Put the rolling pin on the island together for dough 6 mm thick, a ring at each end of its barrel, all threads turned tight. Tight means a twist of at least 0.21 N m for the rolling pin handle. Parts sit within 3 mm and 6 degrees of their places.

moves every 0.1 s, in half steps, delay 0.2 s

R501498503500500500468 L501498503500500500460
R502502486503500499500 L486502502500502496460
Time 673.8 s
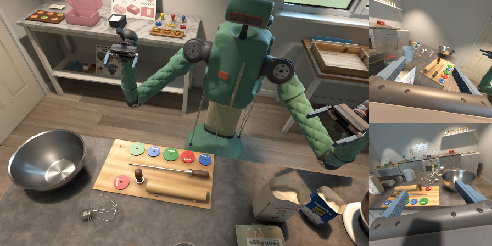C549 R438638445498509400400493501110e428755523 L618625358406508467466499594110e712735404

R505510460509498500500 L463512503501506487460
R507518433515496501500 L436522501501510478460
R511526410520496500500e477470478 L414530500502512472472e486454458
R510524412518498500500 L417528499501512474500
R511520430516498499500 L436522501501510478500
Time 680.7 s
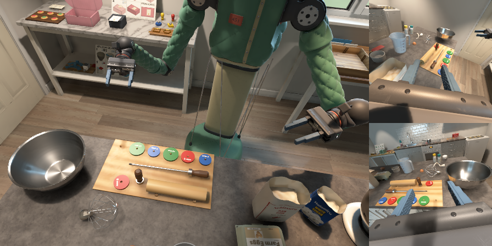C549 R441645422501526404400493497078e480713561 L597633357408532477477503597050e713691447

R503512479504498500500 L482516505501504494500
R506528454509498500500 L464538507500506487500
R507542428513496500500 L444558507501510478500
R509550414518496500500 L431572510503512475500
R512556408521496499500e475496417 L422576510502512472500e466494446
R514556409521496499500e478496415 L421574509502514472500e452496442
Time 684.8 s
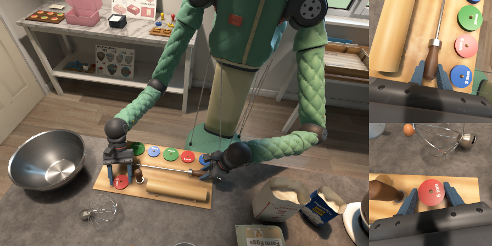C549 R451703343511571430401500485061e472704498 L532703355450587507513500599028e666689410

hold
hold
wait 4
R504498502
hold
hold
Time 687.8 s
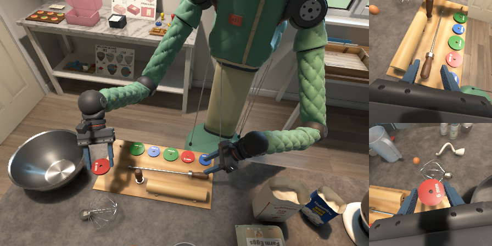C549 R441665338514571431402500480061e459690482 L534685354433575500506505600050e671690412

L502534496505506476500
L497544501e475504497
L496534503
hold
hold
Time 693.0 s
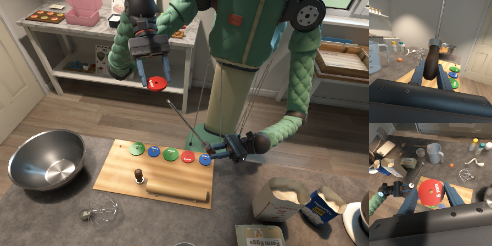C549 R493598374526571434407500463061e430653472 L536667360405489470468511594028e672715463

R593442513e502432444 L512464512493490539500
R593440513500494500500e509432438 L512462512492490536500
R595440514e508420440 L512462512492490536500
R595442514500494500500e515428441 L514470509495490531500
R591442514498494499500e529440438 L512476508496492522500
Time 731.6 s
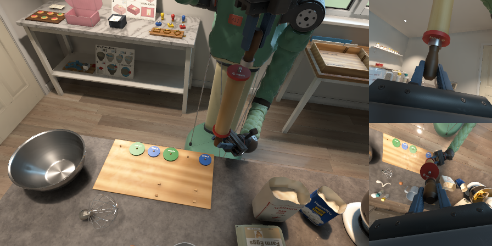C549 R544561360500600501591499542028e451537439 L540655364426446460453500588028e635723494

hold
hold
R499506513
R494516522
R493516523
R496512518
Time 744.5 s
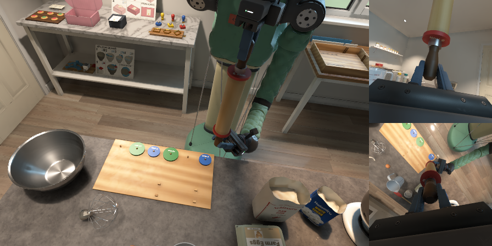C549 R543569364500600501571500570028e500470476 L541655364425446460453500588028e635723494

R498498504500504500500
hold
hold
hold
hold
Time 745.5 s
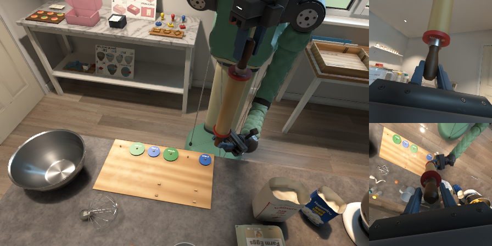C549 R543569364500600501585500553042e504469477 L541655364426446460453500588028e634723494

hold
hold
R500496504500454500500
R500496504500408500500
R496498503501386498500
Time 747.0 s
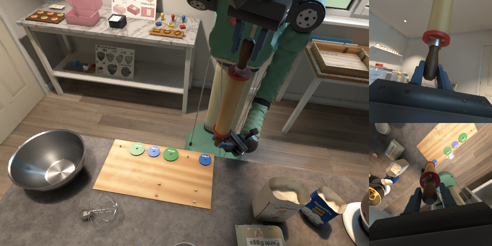C549 R543569365499600501407499538042e464496461 L540655364426446460453500588028e634723494

R503498504501386498500
R505496504500386500500
R503498504501386498500e474560466
R503498504501386498500
R501498503501384498500
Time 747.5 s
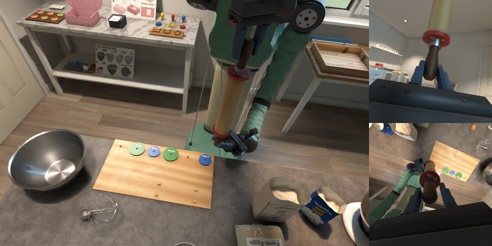C549 R543569365499600501420500440042e455510455 L540655364426446460453500588028e635723494

R501498503501384498500e482558467
R501498503501386498500
R503496504500386500500e489552471
R503498504500384500500
R503498504501384498500e493552472
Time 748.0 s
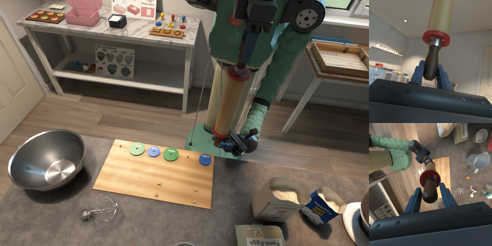C549 R543569365500600501511501401042e450523449 L540655364426446460453500588028e634723494

R503498504501392498500
R501496503500434500500
R503498504500474500500
hold
R503496504500500500460
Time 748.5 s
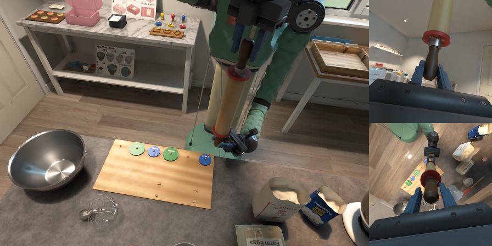C549 R543569365500600501574501433042e448531445 L540655364426446460453500588028e635723494

R502496501500500500460
R502498501500500500460
R503498504500500500472
R503498504
hold
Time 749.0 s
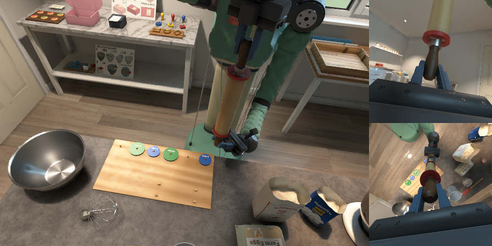C549 R543569365500600501574501433028e448531445 L540655364426446460453500588028e635723494

hold
hold
hold
R504498502
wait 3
R503498504500546500500e506488501
R503498504499594502500
R502498505499612502500e512464512
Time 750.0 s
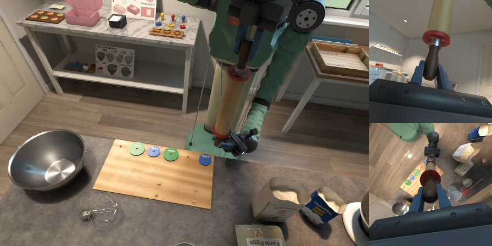C549 R543569364500600501572501431028e448529445 L540655364426446460453500588028e634723494

R503498504499614502500
R501498503499614502500e516464512
R501498503499614502500
R501498503499614502500e522460515
R501498503499614502500
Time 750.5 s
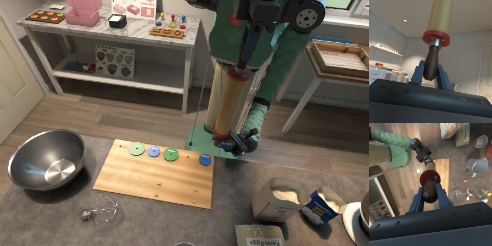C549 R543569365500600501479501402028e451518451 L540655364425447460453499588028e635723494

R503498504499616502500e527458513
R503498504499616502500
R503498504499614502500e533454513
R501498503499614502500
R501498503501616503500e542454515
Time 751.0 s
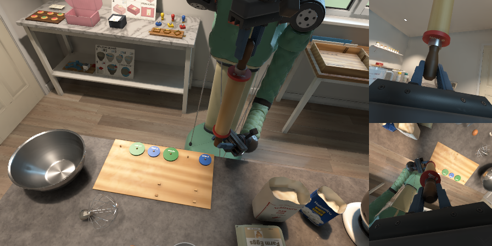C549 R543569365500600501405500468028e457505457 L540655364425447460453499588028e636723494

R501498503501614503500
R501498503501616503500
R501498503501612503500e551456513
R501498503501616503500
R502496505501614503500
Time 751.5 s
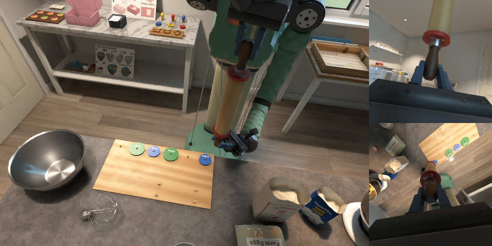C549 R543569365500600501424500566028e468491464 L540656364425447460453499588028e636723494

R500498504501616503500e568454514
R500498504501616503500
R501498503501614503500
R501498503501614503500
R500498504501614503500
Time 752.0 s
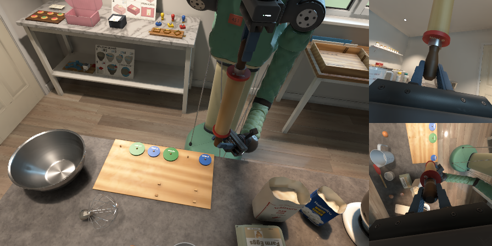C549 R543569365501600500518499598028e485477472 L540655364425447460453500588028e635723494

R500498504501608503514
R500498504501568503500
hold
hold
R494498504502500501500
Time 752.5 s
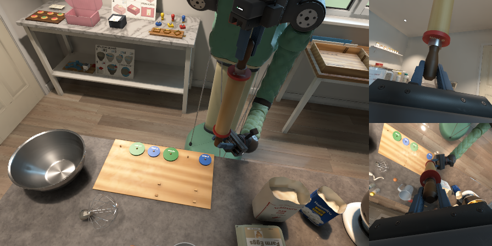C549 R544569365500600500584500554028e501470477 L541655364425447460453500588028e635723494

R496498505
hold
hold
hold
hold
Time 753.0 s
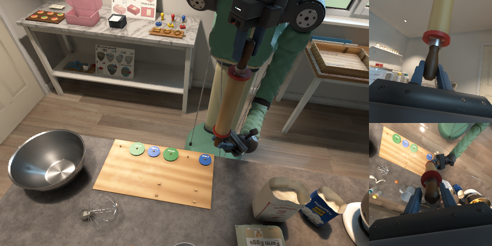C549 R543569364500600501585500553042e501470477 L540655364426446460453500588028e634723494

hold
hold
hold
hold
R498496504
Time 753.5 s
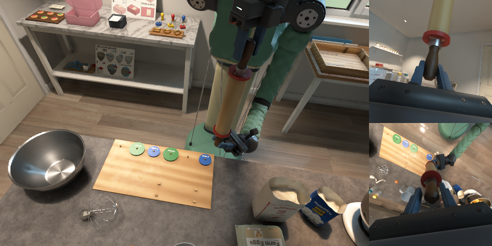C549 R543569364500600501584500554042e501470476 L541655364426446460453500588028e634723494

R497496505
hold
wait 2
R499498502500458500500
R499498502500414500500
R496498503501396498500e397562452
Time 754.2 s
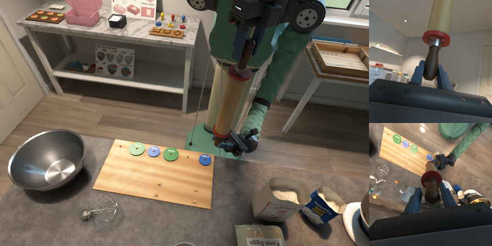C549 R543569365500600501583500555042e499471476 L541655364426446460453500588028e634723494

R496498505501396498500e395570451
R496498505501396498500
R500496504500396500500
R505494504500392500500
R506496505501394498500
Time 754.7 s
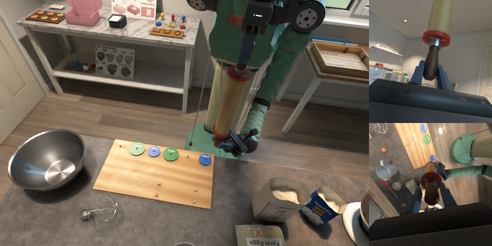C549 R542569364500600501505499600042e475484468 L540655364426446460453500588028e635723494

R503498504501394498500e449562458
R501500503501392498500
R501498503501394498500
R501498503501396498500e466558464
R501498503501394498500
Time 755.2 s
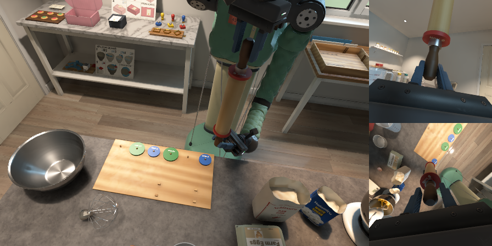C549 R543569365500600501421499561042e462498460 L541655364426446460453500588028e634723494

R503498504500394500500
R503496504498392499500e473556468
R503496504501394498500
R501498503501396498500
R501500503501392498500e482556467
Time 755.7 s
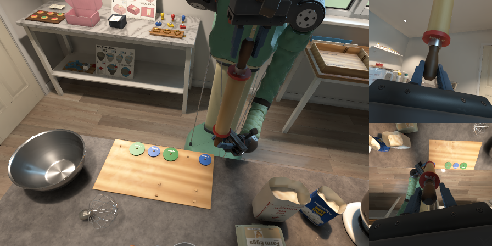C549 R543569365499600501405500470042e454510455 L540655364426446460453500588028e635723494

R501498503500394500500e492534479
R503496504500396500500e496530480
R505496504501396498500
R503498504501394498500e489550473
R501498503501392498500
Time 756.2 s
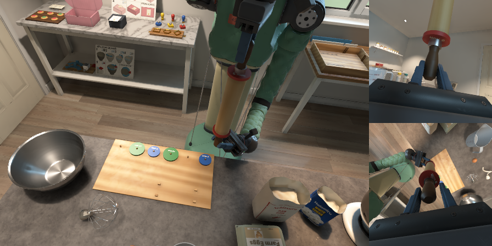C549 R543569365499600501468500405042e450520450 L540655364426446460453500588028e635723494

R501498503500394500500
R501498503500396500500e495546473
R503498504500398500500
R503496504500428500500
R503498504500468500500
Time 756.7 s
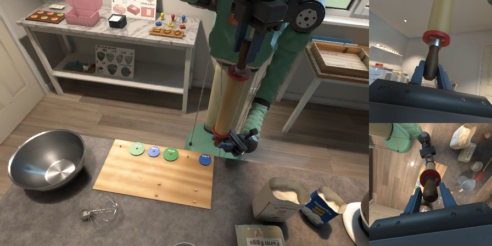C549 R542569365500600501560501420042e447530445 L540655364426446460453500588028e634722494

hold
R503498504500500500460
R503498504500500500460
R502496501500500500460
R502496501500500500464
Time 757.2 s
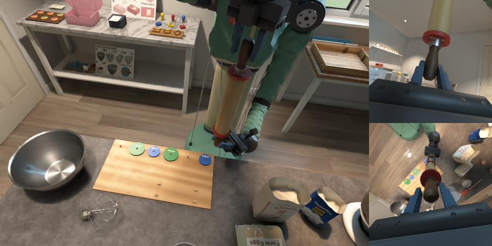C549 R543569365500600501577501436042e447532444 L540655364426446460453500588028e634723495

hold
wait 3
R503496504
R504496502
hold
R504496502
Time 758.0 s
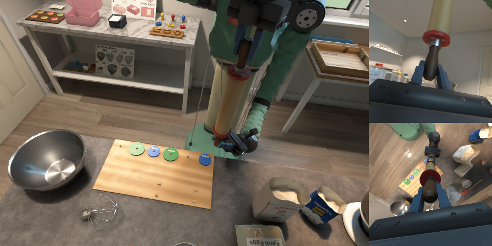C549 R543569365500600501577501436028e447532444 L540655364426446460453500588028e634723494

hold
hold
R503496504500544500500e508488502
R503496504500586500500
R503496504499604502500
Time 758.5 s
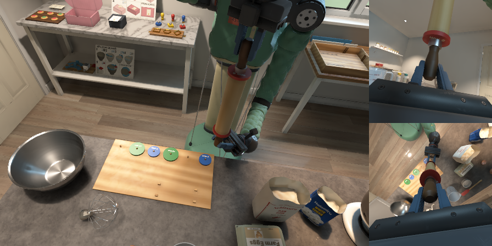C549 R543569364499600501569501428028e448531445 L540655364426446460453499588028e634723494

R503496504499606502500e513466510
R501496503499606502500
R501496503499608502500e516462512
R501496503499608502500
R503496504499606502500e521462512
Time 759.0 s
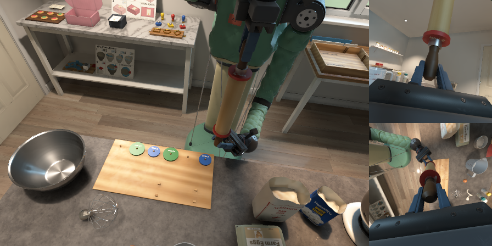C549 R543569365500600501480501402028e450520450 L540655364426447460453499588028e635723494

R503496504499606502500
R501494503499604502500e525462512
R501496503499608502500
R501496503499608502500e532460513
R503496504501606503500
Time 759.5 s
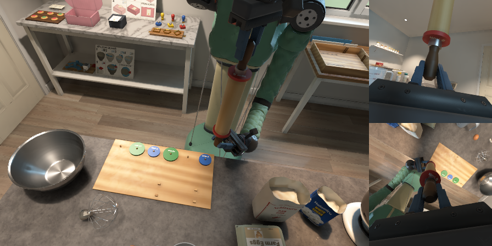C549 R543569365500600501408500460028e455509455 L540655364425447460453499588028e635723494

R501494503501608503500e539456512
R501496503501606503500
R501496503501606503500e542456513
R503496504501608503500
R501494503501606503500
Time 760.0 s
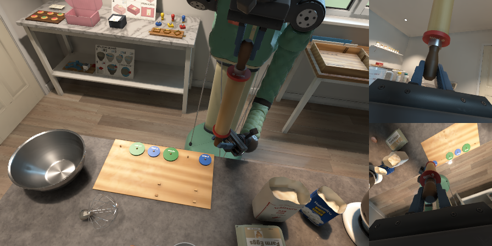C549 R543569364500600501415500552028e464496462 L540655364425447460453499588028e635723494

R500496504501606503500e556460513
R500496504501608503500
R502496505501606503500
R501496503501606503500
R501496503501606503500e575460509
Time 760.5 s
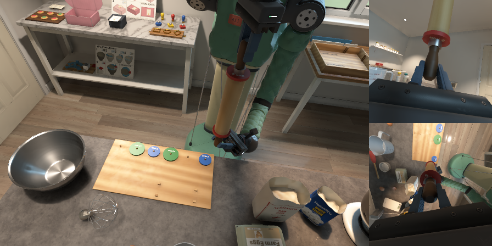C549 R543569365500600501495500600028e478483469 L540655364425447460453500588028e635723494

R500496504501606503500
R500496504501604503500
R500496504501598503514
R498496504501564503500
R498496504
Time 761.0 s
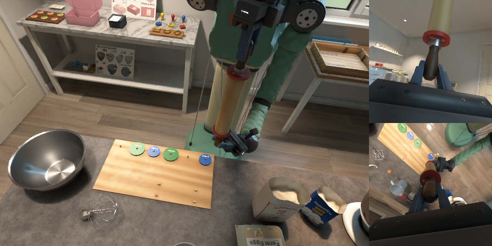C549 R543569364500600500578500563028e497472476 L541655364425447461453500588028e635723494

hold
hold
hold
hold
R502496505500500500500
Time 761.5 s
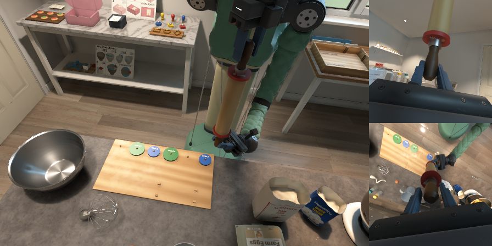C549 R543569364499600501584500554042e500470476 L540655364426446460453500588028e634723494

hold
R500496504500492500500
R498498504500456500500
R499498502501418498500
R496498503501398498500
